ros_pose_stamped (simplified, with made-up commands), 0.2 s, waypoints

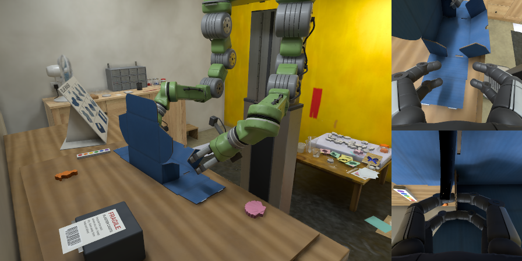R 593 -84 72, 70 7 -71, -11 99 0, 0, tips 19 -7 130, 18 6 130, -18 5 129, -18 -5 129. L 499 199 88, 14 -73 -67, -98 -18 0, 54, tips 18 35 135, 18 -35 135, -18 -35 135, -18 35 135. Base. Camera 946 735 442, -58 -74 -34, -78 62 -2
right_pose: {position: {x: 0.5933, y: -0.0836, z: 0.0718}, orientation: {x: -0.049, y: 0.922, z: 0.020, w: 0.383}}
right_gripper: {position: 0.0000}
right_thumb: {thumb_x: 0.0186, thumb_y: -0.0074, thumb_z: 0.1303}
right_index: {index_x: 0.0184, index_y: 0.0063, index_z: 0.1304}
right_middle: {middle_x: -0.0184, middle_y: 0.0051, middle_z: 0.1294}
right_ring: {ring_x: -0.0184, ring_y: -0.0051, ring_z: 0.1291}
left_pose: {position: {x: 0.4992, y: 0.1995, z: 0.0875}, orientation: {x: 0.703, y: -0.583, z: 0.314, w: 0.260}}
left_gripper: {position: 0.0543}
left_thumb: {thumb_x: 0.0184, thumb_y: 0.0351, thumb_z: 0.1351}
left_index: {index_x: 0.0184, index_y: -0.0351, index_z: 0.1350}
left_middle: {middle_x: -0.0184, middle_y: -0.0350, middle_z: 0.1349}
left_ring: {ring_x: -0.0184, ring_y: 0.0351, ring_z: 0.1349}
base: {forward: 0.0000, left: 0.0000, turn_left: 0.000}

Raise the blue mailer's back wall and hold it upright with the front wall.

right_pose: {position: {x: 0.5926, y: -0.0838, z: 0.0646}, orientation: {x: -0.049, y: 0.924, z: 0.020, w: 0.380}}
right_thumb: {thumb_x: 0.0186, thumb_y: 0.0078, thumb_z: 0.1189}
right_index: {index_x: 0.0184, index_y: -0.0179, index_z: 0.1111}
right_middle: {middle_x: -0.0184, middle_y: -0.0180, middle_z: 0.1114}
right_ring: {ring_x: -0.0184, ring_y: 0.0175, ring_z: 0.1119}
left_pose: {position: {x: 0.4987, y: 0.1991, z: 0.0876}, orientation: {x: 0.703, y: -0.583, z: 0.313, w: 0.260}}
left_gripper: {position: 0.0540}
left_thumb: {thumb_x: 0.0184, thumb_y: 0.0346, thumb_z: 0.1351}
left_index: {index_x: 0.0184, index_y: -0.0347, index_z: 0.1351}
left_middle: {middle_x: -0.0184, middle_y: -0.0348, middle_z: 0.1350}
left_ring: {ring_x: -0.0184, ring_y: 0.0356, ring_z: 0.1349}
